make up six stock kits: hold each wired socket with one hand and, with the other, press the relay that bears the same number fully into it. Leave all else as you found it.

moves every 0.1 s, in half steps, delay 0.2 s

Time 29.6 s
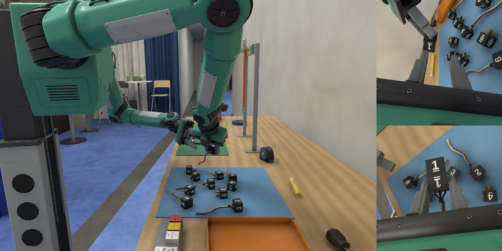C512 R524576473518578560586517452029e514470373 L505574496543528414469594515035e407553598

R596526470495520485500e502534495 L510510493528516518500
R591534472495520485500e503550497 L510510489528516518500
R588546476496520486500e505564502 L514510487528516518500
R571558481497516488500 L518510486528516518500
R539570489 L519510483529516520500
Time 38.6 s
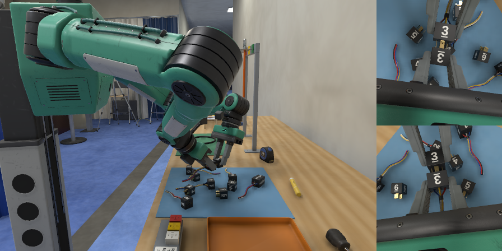C512 R516582455556571544562500421029e502501350 L523584460467590472437501578027e482540547

hold
R504498505
R502498504 L497496499498500501500
R498498501500502500500 L502496504500500500500
hold
L497498503502498499500e504494505
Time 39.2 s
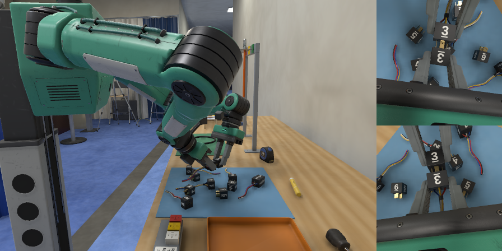C512 R516582455556570544562500421029e502501350 L523583460467590473438500578027e482540547

L497498503
hold
L496496502
L495496498
L495498498
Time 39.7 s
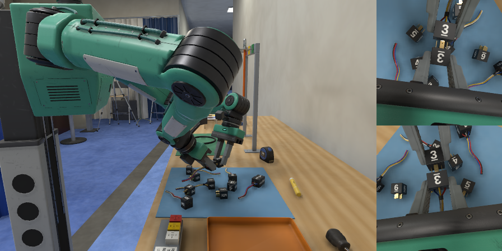C512 R516582455556571543561500421029e502502350 L523583460467591473437500578027e483539548

R499498503 L493500499
R502498504 L492498497
L491498495498500501500
R502498504501500497500
hold
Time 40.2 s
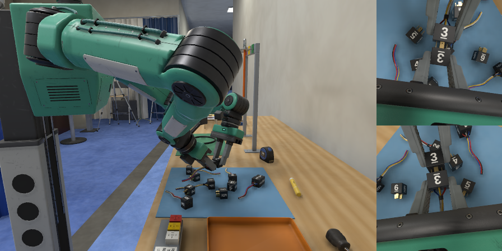C512 R516582455556571543561500421029e502501351 L522583460467591473437500577027e482539548

hold
R505498506500502500500 L490498493498498501500
R506496508 L487498491
R509496509502496495500 L484498490495506504500
R509496509505490491500 L484498488493510508500
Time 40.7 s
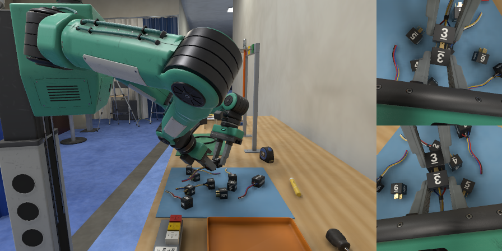C512 R516582455556571543560500420029e502502351 L522583459468591473436500577027e482539548

R510496508501500497500 L485498487497502503500
R510496508499510503500 L484498488499492498500
R509496511501502497500 L484498490496498502500
R509498511505490491500 L484500490493510508500
R510498508503498497500 L486498489495504504500
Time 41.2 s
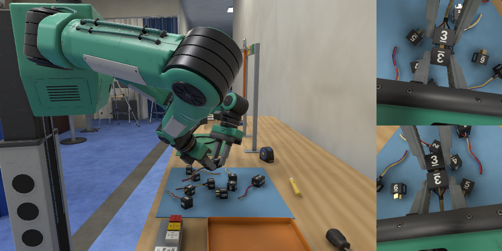C512 R516582455556571542560500420029e502502351 L521583459468591473436500576027e482540548

R510496507498508501500 L486498489500492500500
R509496509499502498500 L485498491499498503500
R509498511504492494500 L487498491494510507500
R510498508503498497500 L486498489495504504500
R510496507500508500500 L486498489499494498500
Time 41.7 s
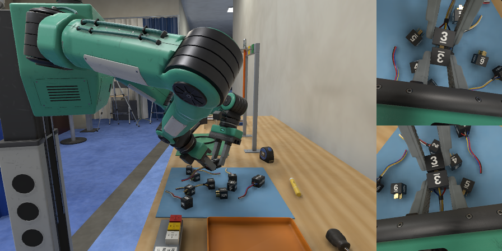C512 R516582455556571543562500421029e502502350 L521583459467590473437500577027e482540547

R509496509501502497500 L485498491496500502500
R509498511503492492500 L487498491494510507500
R510498508502498495500 L486498489495502504500
R510496507498508501500 L486498489500492500500
R509496509501502497500 L485498491497498503500
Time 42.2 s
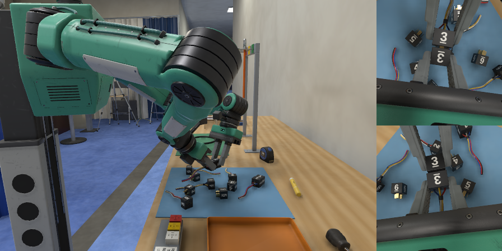C512 R516582455556570544562500422029e502502350 L521583458466590473438500578027e482540547

R509496511506492493500 L487498491494510507500
R510498508503498497500 L486498489497504503500
R510496507498508501500 L486498489499494498500
R509496509499502498500 L485498491496500502500
R509496511504492494500e500496500 L488498492494510507500
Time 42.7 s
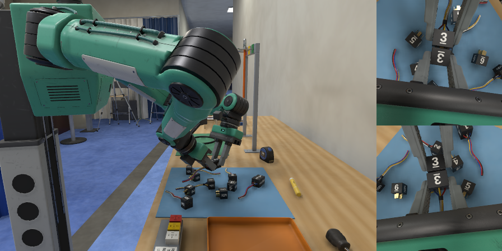C512 R516582454556571544561501421029e502502351 L521583458467591473437500578027e482540547

R510498508502498495500e505496506 L489498490497502503500
R510496507500508500500 L486498489500492500500
R509496509501502497500 L485498491496500502500
R509496511504490494500 L487498491494510507500
R510498508502498495500 L487498491497502503500
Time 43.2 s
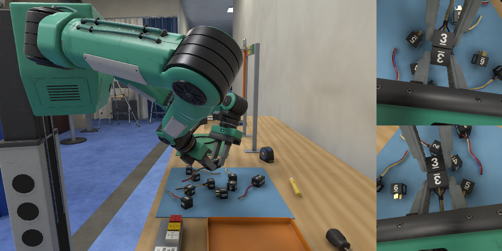C512 R516582455556571543560501420029e503501351 L521583458468591473436500577027e482540547

R510496507498510501500 L486498489500492500500e499500503
R509496509499502498500 L485498491496500502500
R509496511504490494500 L488498492494510507500
R510498508502498495500 L487500491497504503500
R510496507500510500500 L486498489500494500500
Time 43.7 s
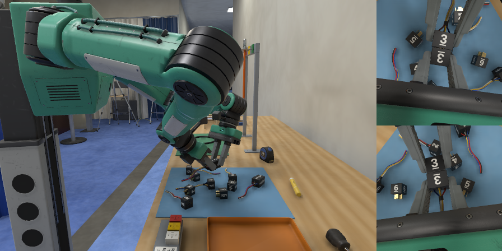C512 R516582455556571544562500421029e502501350 L521583458467590473437500578027e482539547

R509496509501502497500 L487498491496500502500
R509496509504490494500 L487498491494508507500
R508498507503498497500 L487498491497502503500
R508496507498508501500 L487498491500494500500
R509496509499502498500 L488498492496500502500
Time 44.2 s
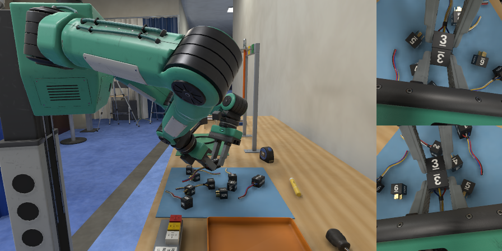C512 R516582455555570545563500422030e502501350 L520583458466590473438500578027e482539547

R509496509503492492500 L488498492494508505500
R508498507502498495500 L487498491497502503500
R507496506500508500500 L487498491500494500500
R508496507501502497500 L488498492499500503500
R509498509504492494500 L488500492496508506500
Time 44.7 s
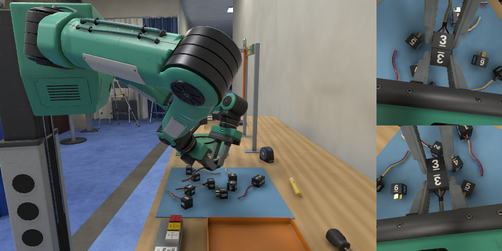C512 R516582455556571543561500421030e502502351 L520583458467590473437500577027e482540547

R508498507501498497500 L488500492497502503500
R507496506498508501500 L487498491499494498500
R508496507499502498500 L488498492498500501500
R508496507504492494500 L490498492496508506500
R508496507503498497500 L490498492497502503500
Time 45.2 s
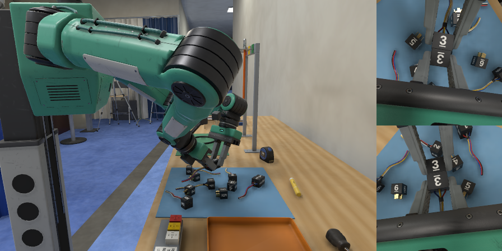C512 R516582455556571543561500421030e502502351 L520583457468591473437500577027e482540547

R507496506498508501500 L488498492499494498500
R506496508499502498500 L489498494498500501500
R508498507504494494500 L490500493496508506500
R508498507503498497500 L490500492497502503500
R507496506498508501500 L488498492499492498500
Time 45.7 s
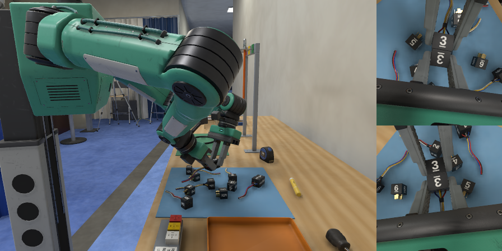C512 R516582455556570545562500422030e502502350 L520583457466590473438500578027e482540546

R506496508499502498500 L488496492498500501500
R508496507504492494500 L490498493496510506500
R507496506502498495500 L490500492497502503500
R505496506498510501500e514498522 L488498492501492497500e499500507
R506496508498508501500 L489498496500494500500
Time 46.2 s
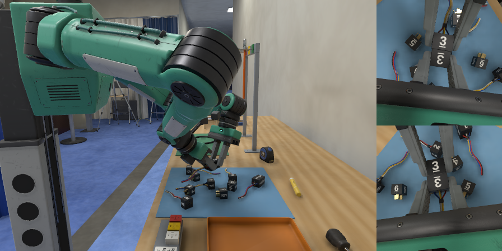C512 R516582455556570545563501422030e502502350 L520583457465590473438500579027e482540547

R506496508501498497500 L492498497497502503500
R503498503 L494500496
R500498500501498497500 L497498499500502500500
R496498500 L500498504
R490498498498498501500 L504498509502500499500
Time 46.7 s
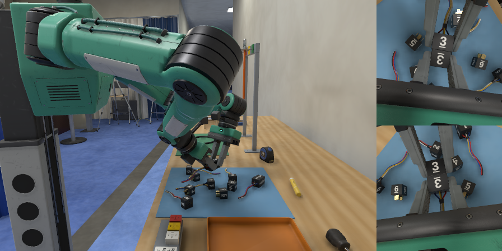C512 R516582455556570544561501421029e503501351 L520583457467590473437500578027e482539547

hold
hold
R490500498498500501500
hold
hold
